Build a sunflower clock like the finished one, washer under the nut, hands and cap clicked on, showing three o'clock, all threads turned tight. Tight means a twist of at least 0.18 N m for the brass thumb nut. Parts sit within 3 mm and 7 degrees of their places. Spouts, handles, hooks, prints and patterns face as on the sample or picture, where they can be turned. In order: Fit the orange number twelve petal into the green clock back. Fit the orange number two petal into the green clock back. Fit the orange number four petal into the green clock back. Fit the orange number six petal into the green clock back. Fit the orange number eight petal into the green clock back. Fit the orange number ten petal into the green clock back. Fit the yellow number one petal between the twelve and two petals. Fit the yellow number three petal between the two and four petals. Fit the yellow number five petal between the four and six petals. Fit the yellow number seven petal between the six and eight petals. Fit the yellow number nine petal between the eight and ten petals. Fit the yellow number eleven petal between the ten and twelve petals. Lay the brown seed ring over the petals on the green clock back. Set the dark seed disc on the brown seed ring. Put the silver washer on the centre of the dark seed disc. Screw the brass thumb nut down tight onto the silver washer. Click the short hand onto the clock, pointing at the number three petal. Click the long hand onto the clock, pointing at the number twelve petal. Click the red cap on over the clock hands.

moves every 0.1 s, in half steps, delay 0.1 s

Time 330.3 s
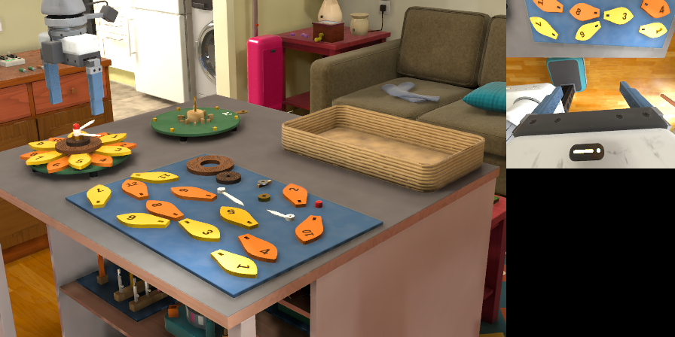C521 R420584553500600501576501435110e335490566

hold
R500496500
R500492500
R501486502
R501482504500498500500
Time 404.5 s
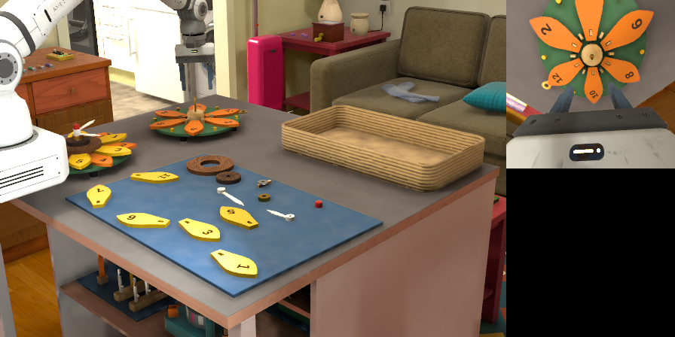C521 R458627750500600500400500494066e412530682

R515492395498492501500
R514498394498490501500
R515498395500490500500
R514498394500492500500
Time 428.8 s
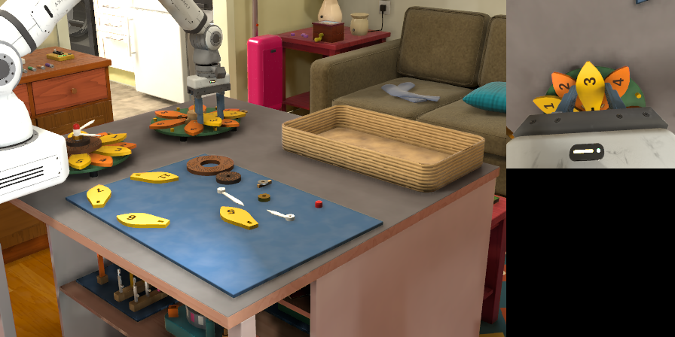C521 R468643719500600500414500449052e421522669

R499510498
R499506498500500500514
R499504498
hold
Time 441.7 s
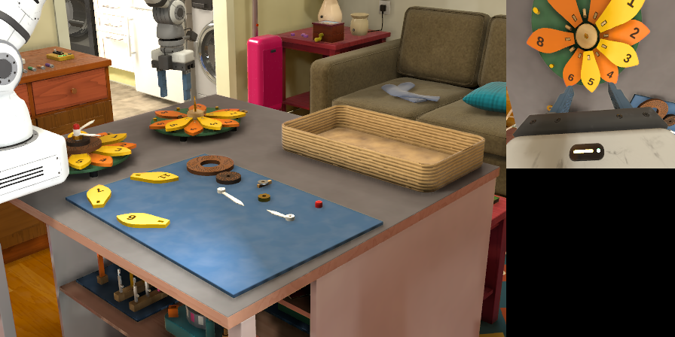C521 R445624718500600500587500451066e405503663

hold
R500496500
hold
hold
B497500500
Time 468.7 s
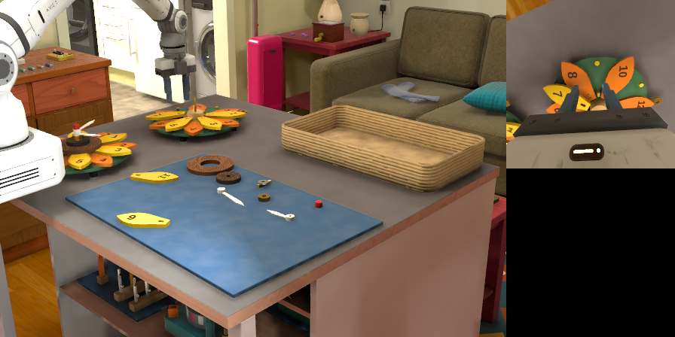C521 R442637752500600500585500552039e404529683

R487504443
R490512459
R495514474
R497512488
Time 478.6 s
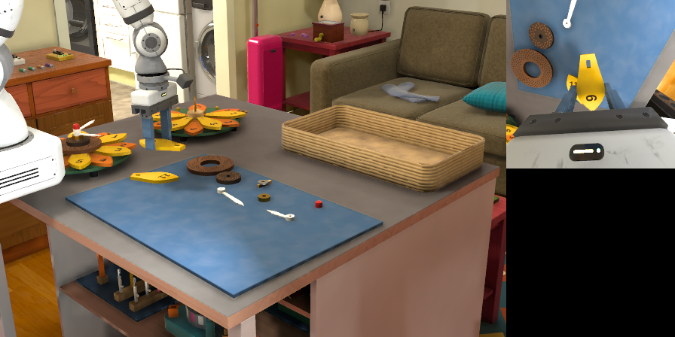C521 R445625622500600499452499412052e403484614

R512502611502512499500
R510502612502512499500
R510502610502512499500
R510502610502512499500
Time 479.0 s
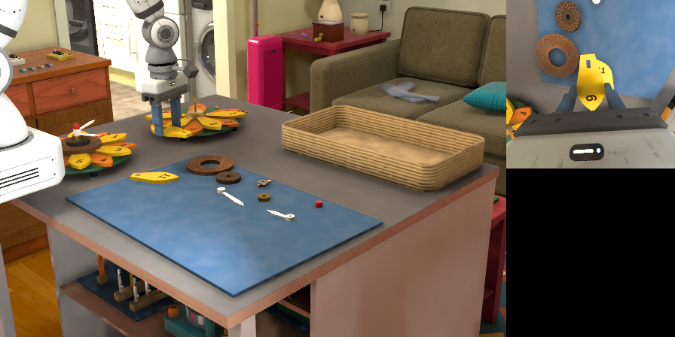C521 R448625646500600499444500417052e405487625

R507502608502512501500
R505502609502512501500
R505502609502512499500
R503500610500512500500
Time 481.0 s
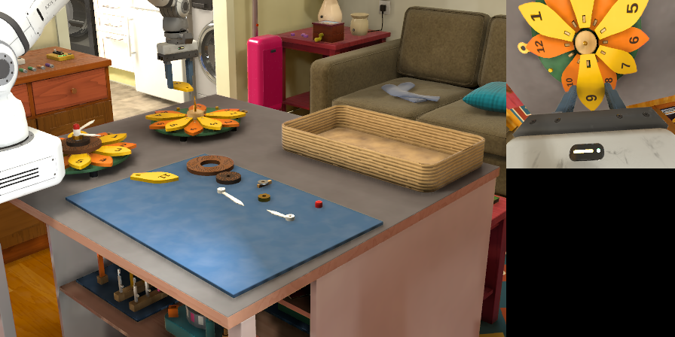C521 R444627756500600499415500447052e404529683

R499540504
R500532500
R500522500
R500510500
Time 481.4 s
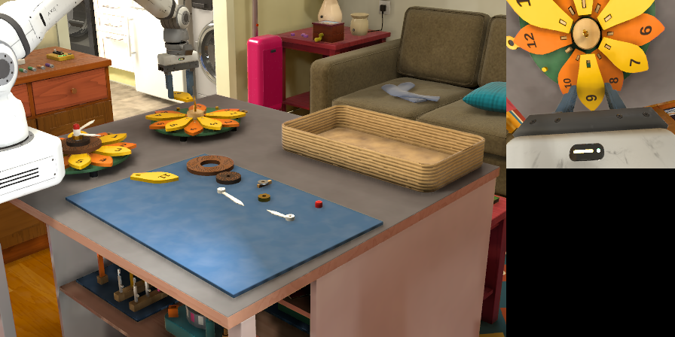C521 R444636759500600500415500448052e405535686

R499504498
hold
hold
hold
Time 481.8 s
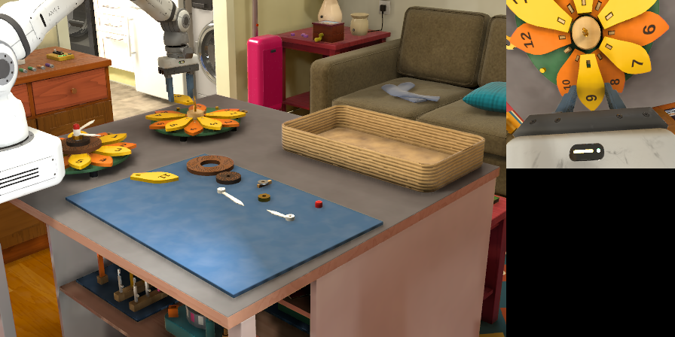C521 R444637759500600500415500448052e405536686

R500506500
R500514500
R500520500
R500520500
R500520500
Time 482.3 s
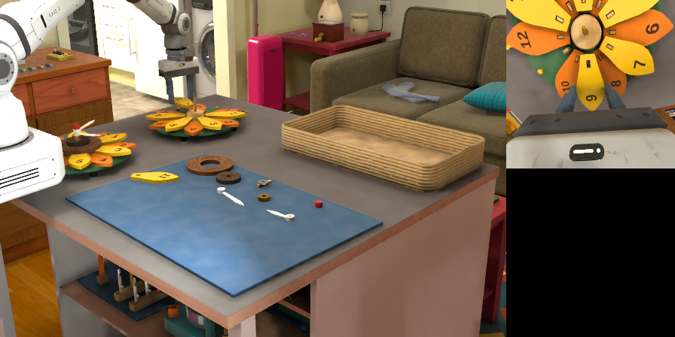C521 R444640759500600500415500448052e405538687

R500518500
R499516498
R499512498500500500514
R500506500
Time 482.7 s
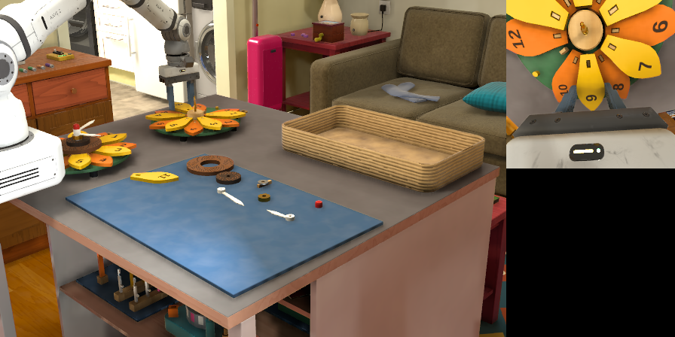C521 R444644759500600500415500448052e406540688

R500504500
hold
hold
hold
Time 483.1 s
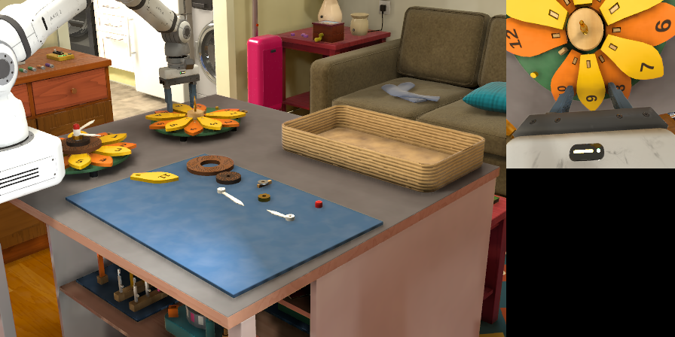C521 R444645759500600500415500448066e406541688

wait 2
R499488498
R499474496
R499456488502498499500
R499444475500494500500
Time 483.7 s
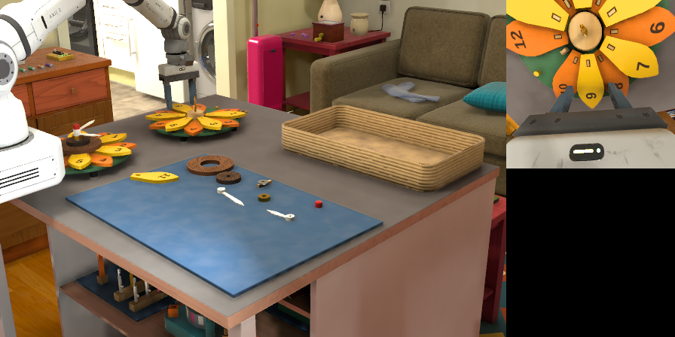C521 R444642758500600500415500447066e406539687

R498434452500490500500
R499436432500488500500
R497450413500484500500
R496466403498480501500
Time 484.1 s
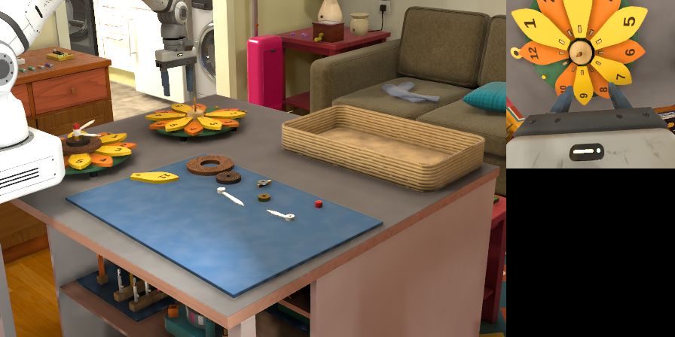C521 R444629747501600501419501441066e404524680

R495484399498480501500
R495494397498480501500
R497498397498480501500
R497500397500480500500
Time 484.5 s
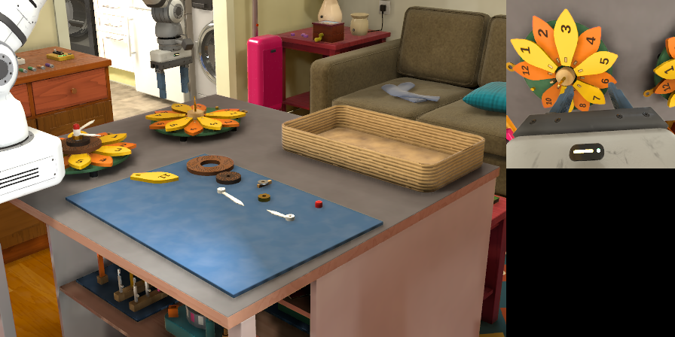C521 R443626725500600500429500429066e403509668

R497500397500480500500
R497500397498480501500
R497498397498480501500
R497500397498480501500
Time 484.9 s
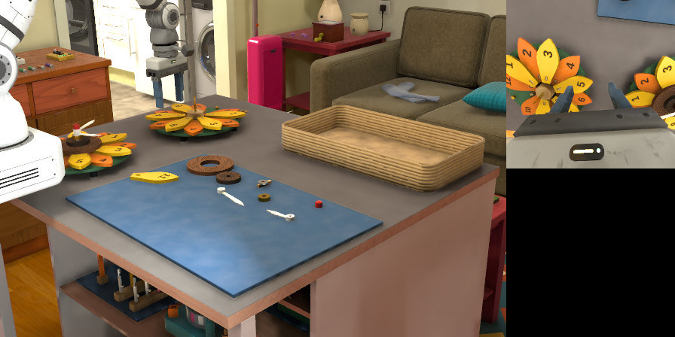C521 R442626703500600500441501419066e403499656

R497500397498480501500
R495500399498480501500
R495500399500480500500
R497500397500480500500
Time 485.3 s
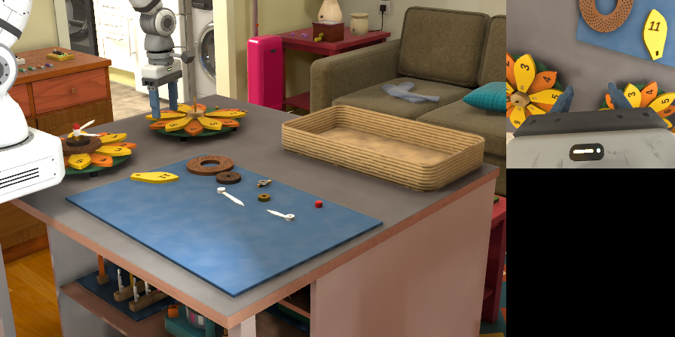C521 R441626680500600500454500411066e402492645

R497498397498480501500
R497502397498480501500
R497514397498480501500
R497526399498480501500
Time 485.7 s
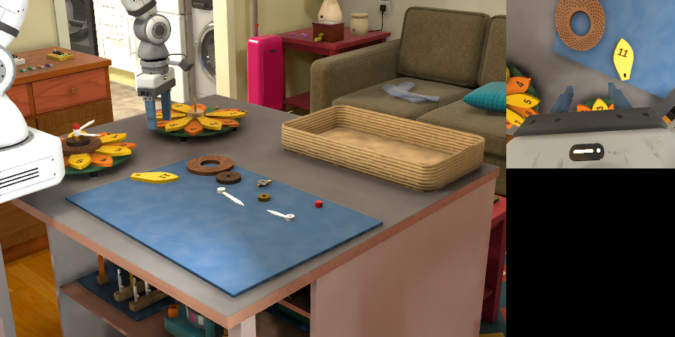C521 R441626658500600501468501405066e402488633

R498540409498482501500
R498550423500484500500
R498556444500490500500
R498552465498494499500
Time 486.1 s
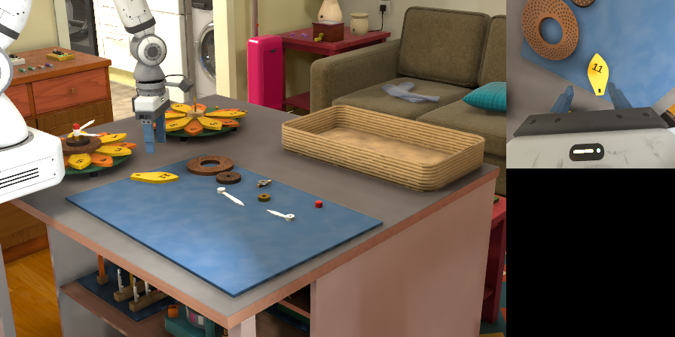C521 R440635640500600501480501402066e409489626

R499538484498496499500
R498524494
R499512498
R500506500
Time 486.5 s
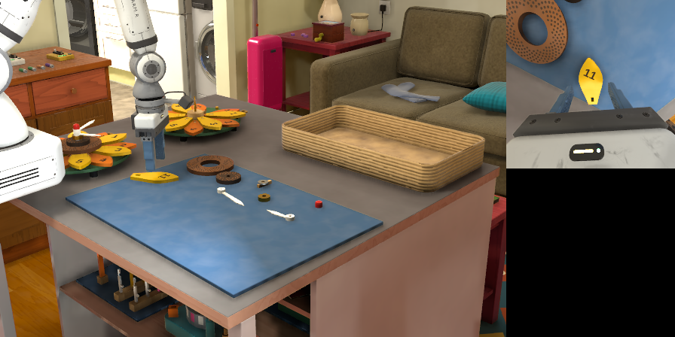C521 R440643636500600500482500402066e417494627

hold
hold
hold
R500506500
R502516499
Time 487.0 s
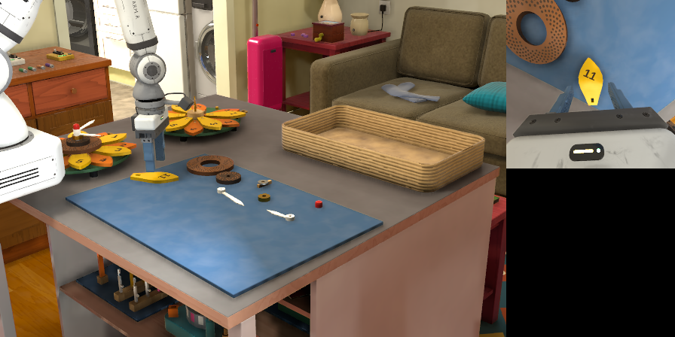C521 R440643637500600500482500402066e418495627

R502526499
R502532499
R500530500
R500524500
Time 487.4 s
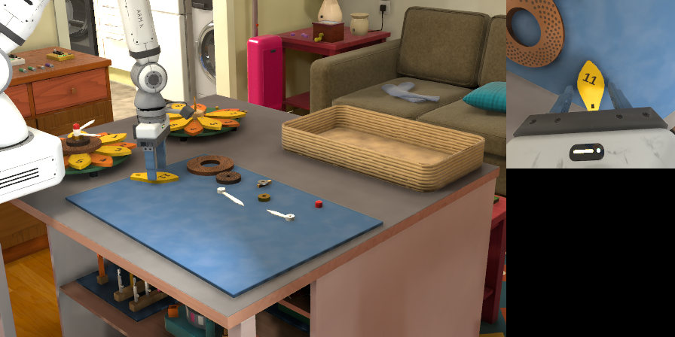C521 R440649636500600500482500402066e422499629

R500512500
hold
hold
R500500500500500500460
R500500500500500500460
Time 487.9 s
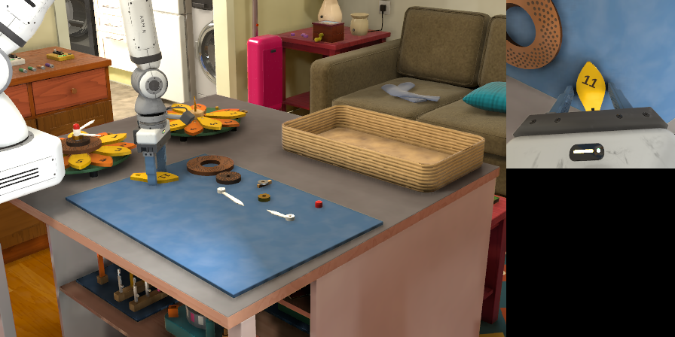C521 R440651636500600500482500402066e425502630

R500500500500500500460
R500500500500500500460
R500500500500500500460
R500500500500500500490
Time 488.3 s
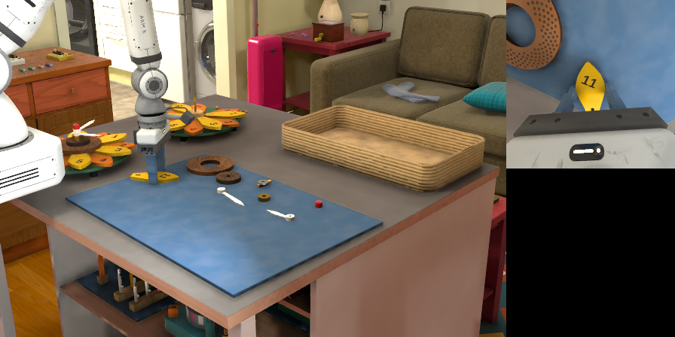C521 R441652636500600500482500402052e425502630

R500500500500500500490
R500500500500500500490
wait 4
R500488500
R499474502
R501454510500498500500
R505438524500494500500
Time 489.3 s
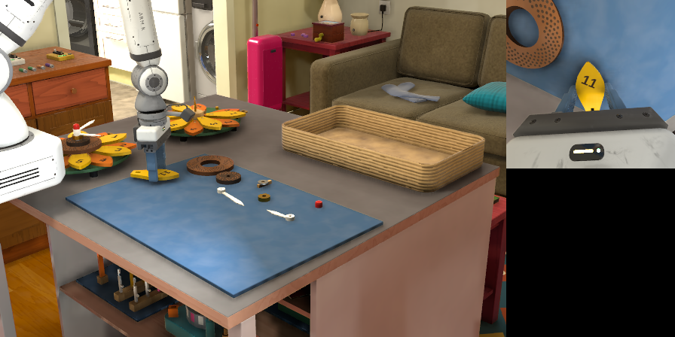C521 R441649637500600500482500402052e423500629

R511426545500486500500
R515424566500480500500
R519430584500476500500
R520444594501474502500
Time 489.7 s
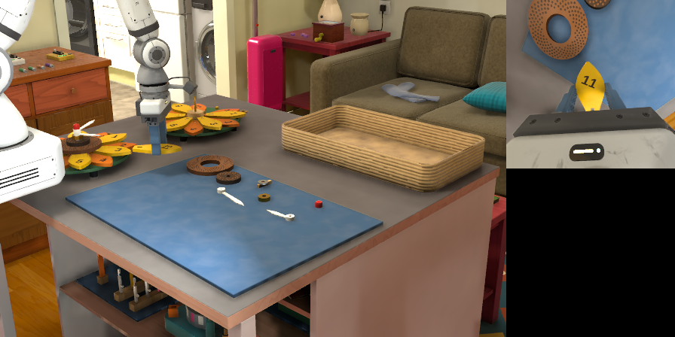C521 R443634646500600500491500400052e410491629

R521464598501472502500
R523482600502470499500
R523494600502470499500
R523498598500472500500
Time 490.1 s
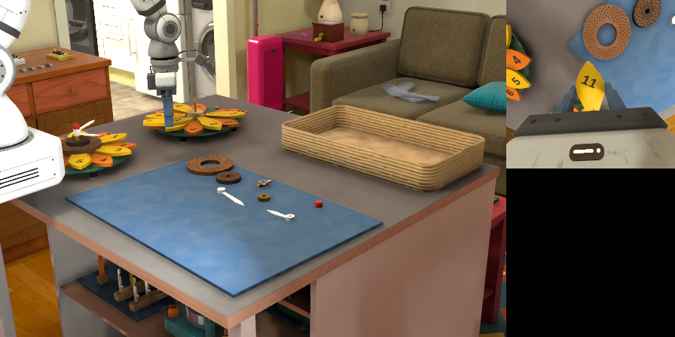C521 R447626666500600500512500401052e405490636

R521500598500472500500
R521500598502472499500
R523500598502472499500
R523500598502470499500
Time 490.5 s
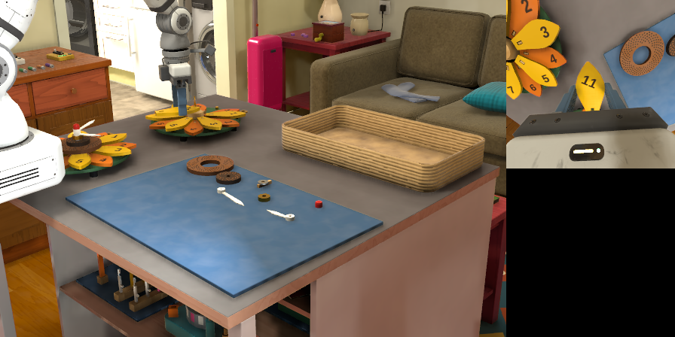C521 R452625688500600500533500406052e407496647

R523500600500470500500
R521500600500472500500
R521500598502472499500
R523500598502472499500
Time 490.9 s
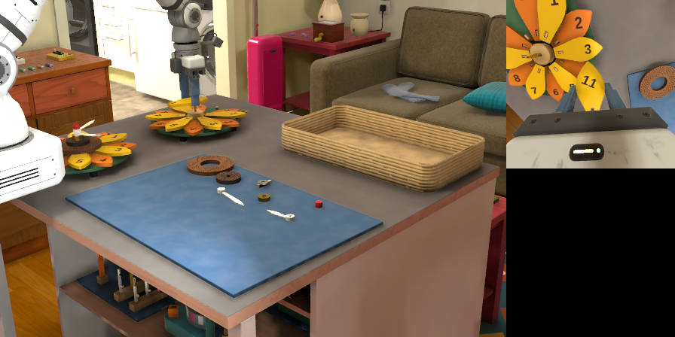C521 R456625709500600499553500415052e410505658

R523498598500472500500
R523500598500472500500
R521500598502470499500
R520500596502472499500
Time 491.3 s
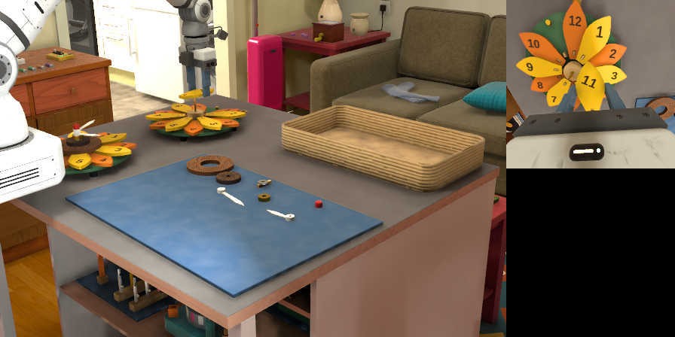C521 R461625731499600499570500428052e413518669

R521500594501472498500
R522502587501474498500
R518508574500480500500
R512516555500484500500
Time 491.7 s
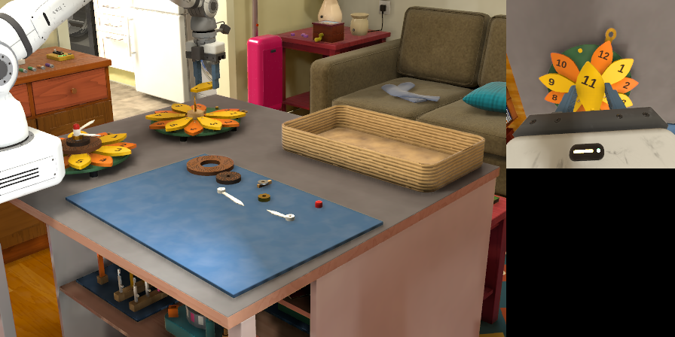C521 R465626751500600500583500444052e415535680

R508530533502490499500
R503542516
R502548506
R501546502
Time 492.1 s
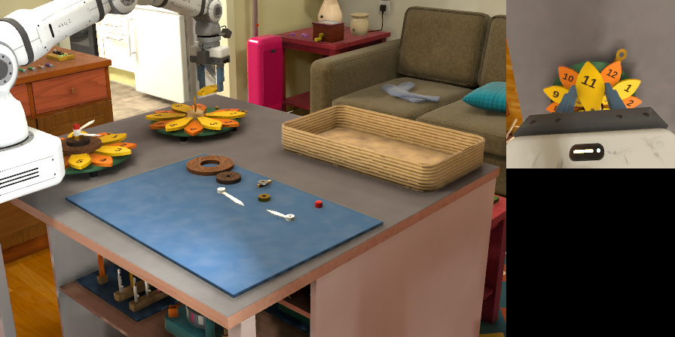C521 R467632759500600500587500451052e416550685

R500536500
R499522498
R499512498
hold
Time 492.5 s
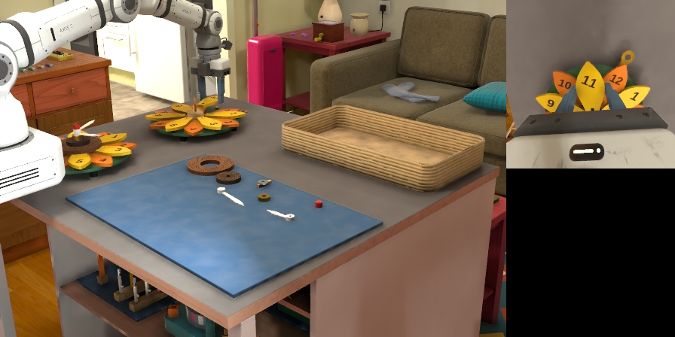C521 R467640759500600500587500451052e417555686

hold
hold
hold
R500500500
hold
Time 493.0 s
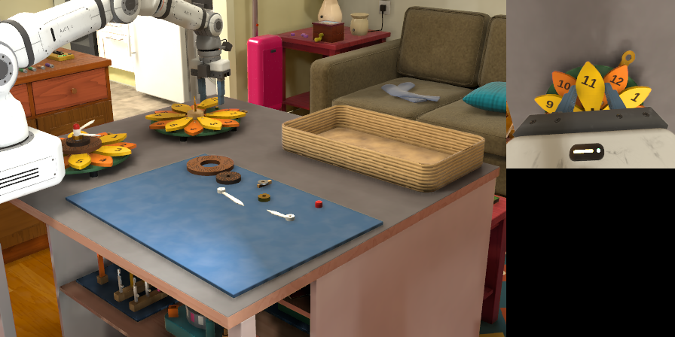C521 R467641759500600500587500451052e417555686

R500504500
R501506502
R501510502
R500510500500498500500
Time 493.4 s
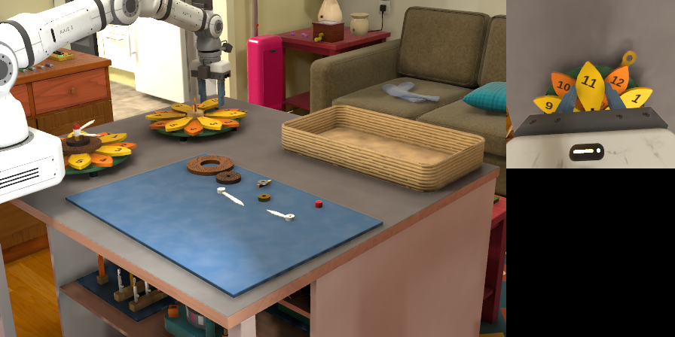C521 R468642759500600500587500451052e417556686

R500510500
R500510500
R500510500
R500506500500500500514
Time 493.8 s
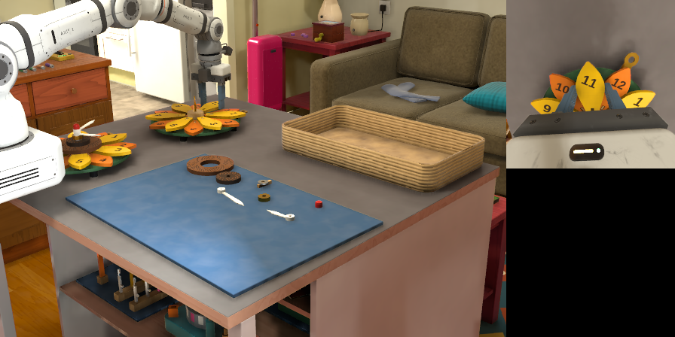C521 R468644760500600500588500452052e417558686

R499502498
hold
hold
hold
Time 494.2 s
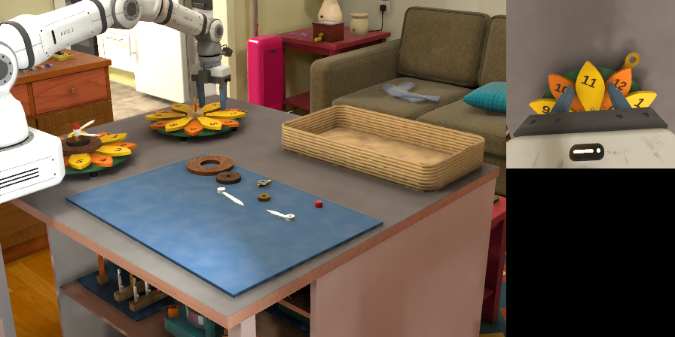C521 R468645759500600500588500452066e417559686

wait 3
R500488500
R499476498
R499456488
R498442473
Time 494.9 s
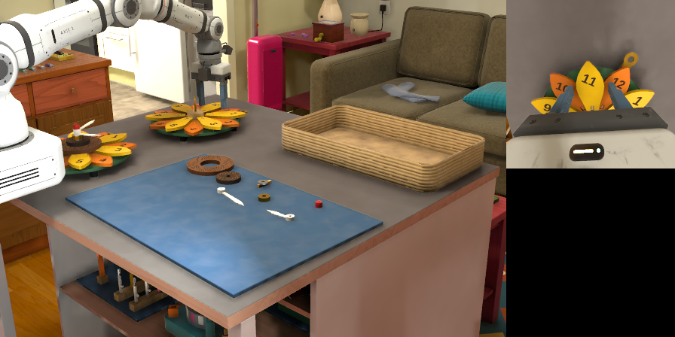C521 R468643759500600500588500452066e417557686

R497434453500502500500
R497436432500502500481
R495448414
R494464402
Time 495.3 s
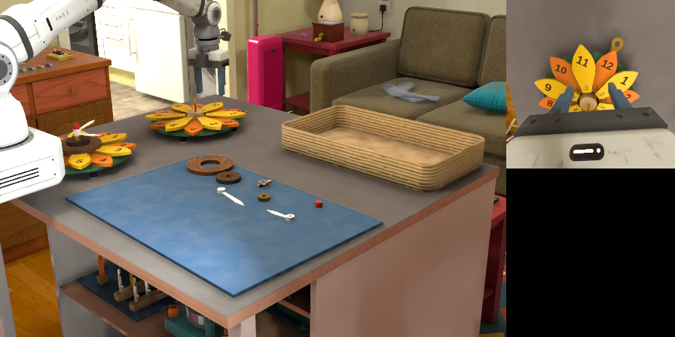C521 R467630750500600500587500451066e416537680

R493482398
R494494395498502501500
R494500395
R495500397
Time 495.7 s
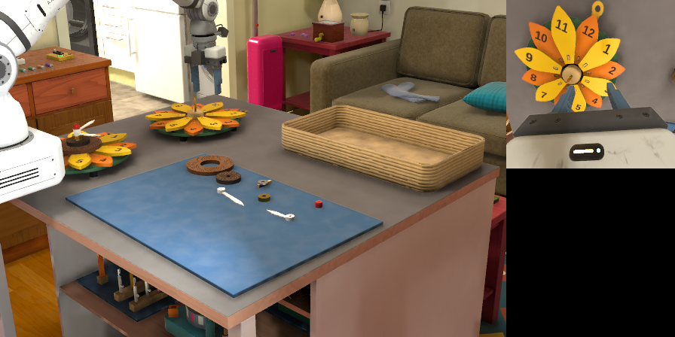C521 R466625728500600501587500450056e415518668

R495498397
R495500397498502501500
R494500395
R494500395500502500500
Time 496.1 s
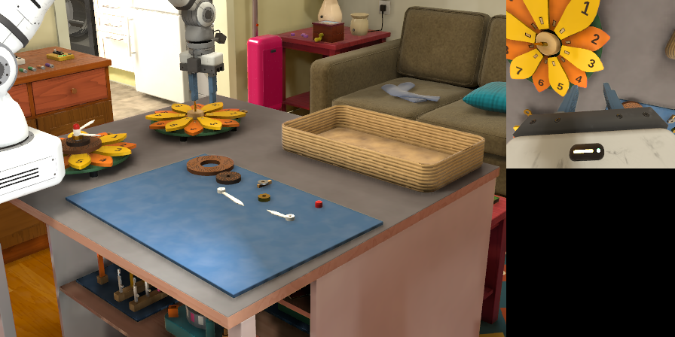C521 R465625706500600500586500450047e414507656

R495498397
R495502397
R495512397498502501500
R493524400
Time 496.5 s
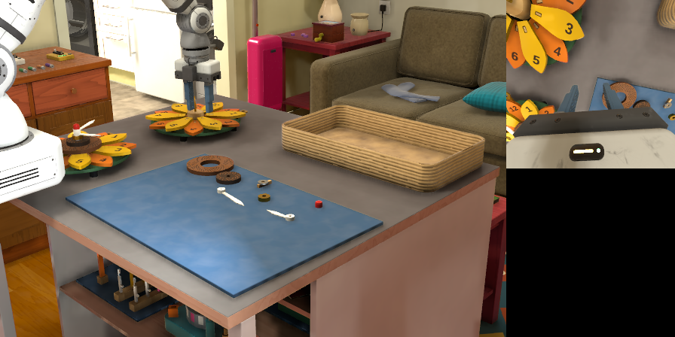C521 R464625684500600501586500449047e413499645

R494540410
R496550422
R498554444
R498550465
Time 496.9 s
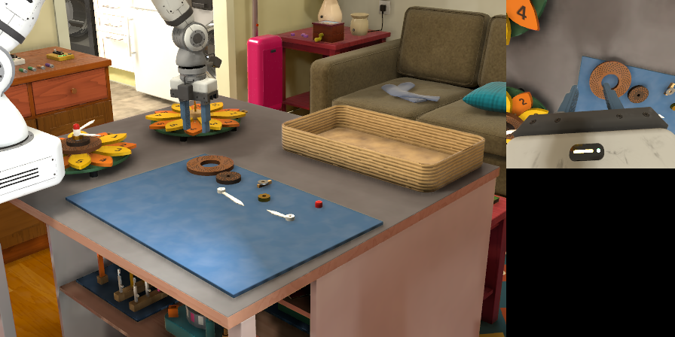C521 R462633664500600500585500448047e417498637

R497538484
R498526494
R499512498
R500504500
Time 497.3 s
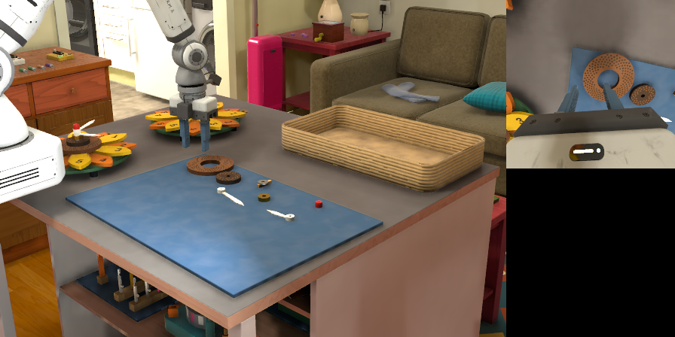C521 R462642659500600500585500448047e422502638

hold
hold
hold
R500506500
R500516500
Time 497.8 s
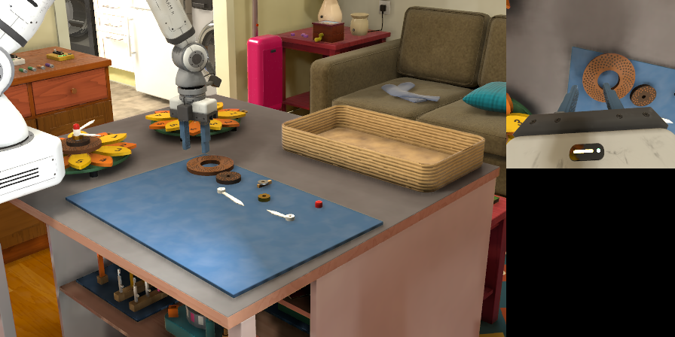C521 R462642659500600500585500448047e422503638

R500526500
R500528500
R498526501
R498520501
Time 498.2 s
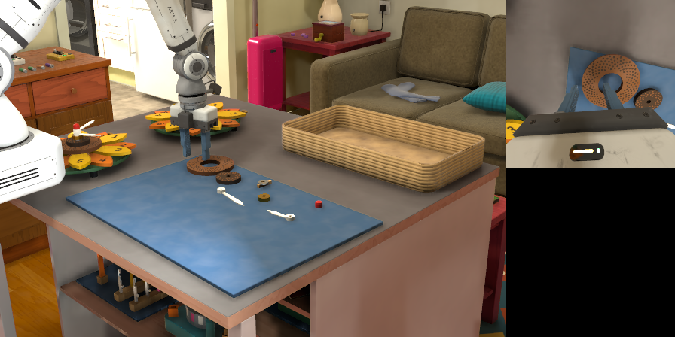C521 R462648659500600500585500448047e425506639

R500512500
R500504500
hold
R500498500500500500460
R500500500500500500460
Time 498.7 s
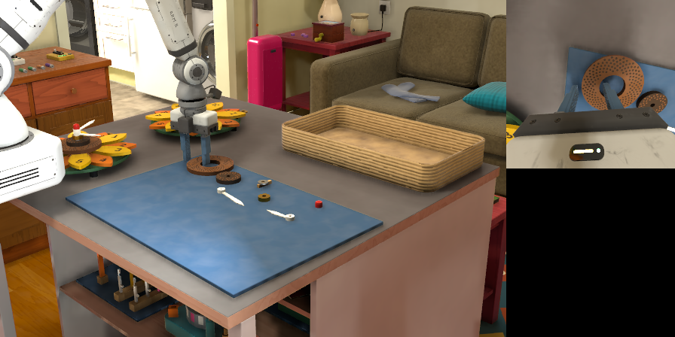C521 R462650659500600500585500448047e427508640

R500500500500500500460
R500500500500500500463
hold
hold
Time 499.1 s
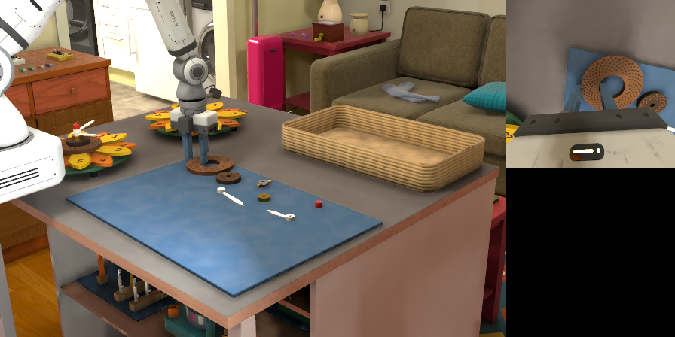C521 R462650659500600500585500448033e427508640

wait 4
R500490500
R499474502500502500500
R499454511500510500500
R500436521500518500500
R504424541500532500500
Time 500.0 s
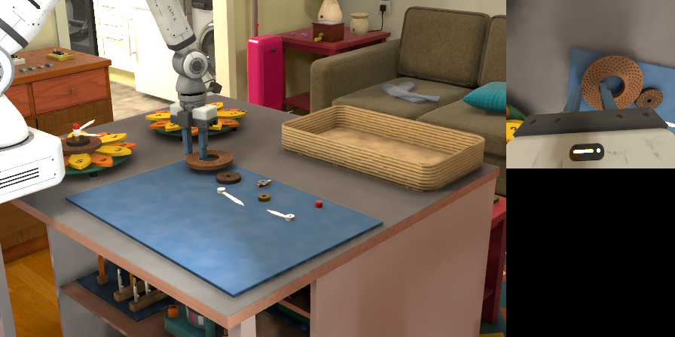C521 R462645660500600500584500445033e424505639

R505418559500546500500
R504422576500560500500
R504434584502568499500
R503454589502572499500
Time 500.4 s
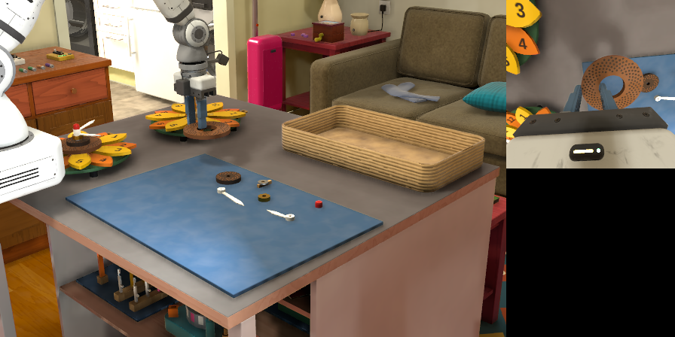C521 R463628672500600499562499421033e414497640

R504474591502572499500
R504490591502572501500
R506496590502572501500
R505498588500572500500
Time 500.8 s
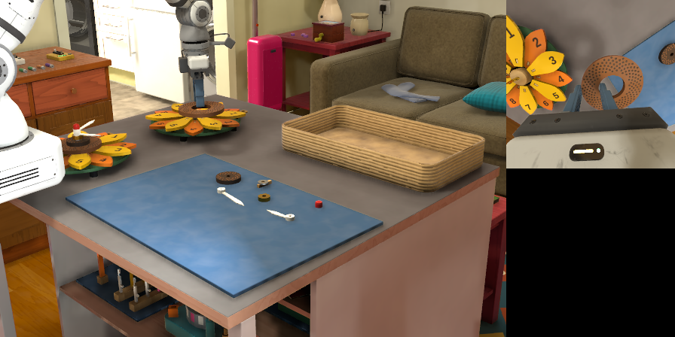C521 R463622692500600500513500401033e412500648

R503500589500572500500
R504500591502572499500
R504500591502572499500
R503500589502572499500
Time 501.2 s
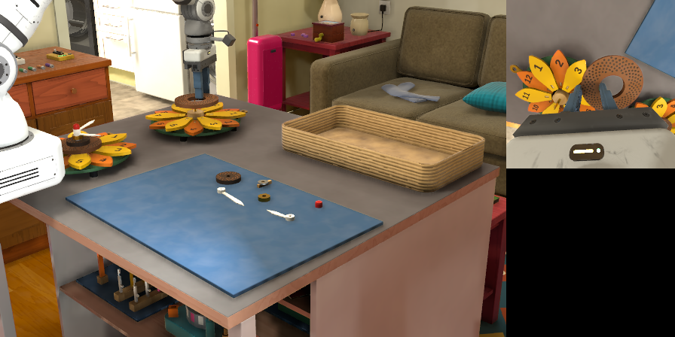C521 R464621711500600500460500408033e413507658

R503500589502572499500
R505500586502570499500
R505500580500566500500
R503508566500554500500
